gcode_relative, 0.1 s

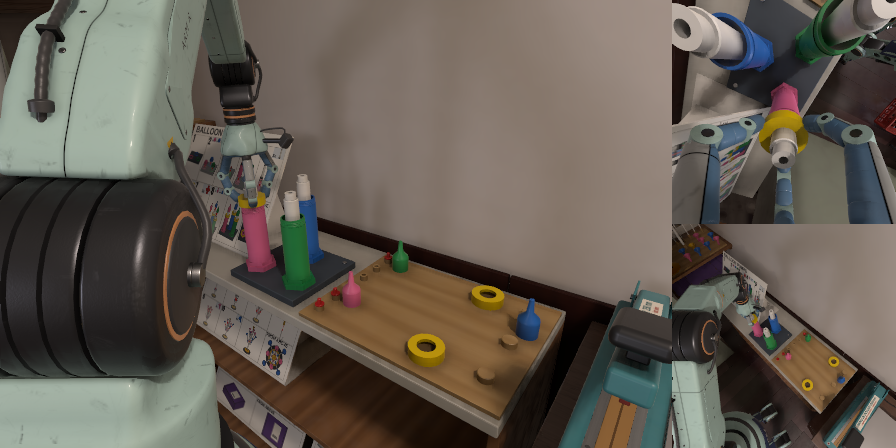R 291 484 178, 0 1 -100, -99 -15 -1, 49, tips 0 -33 146, 28 16 145, -29 16 146. Base. Camera -22 -268 448, 52 75 -40, 81 -59 -5

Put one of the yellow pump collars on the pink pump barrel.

G91 G1 X0.3 Y-0.3 Z-1.8 A0.0 B0.0 C-0.2 S34.3
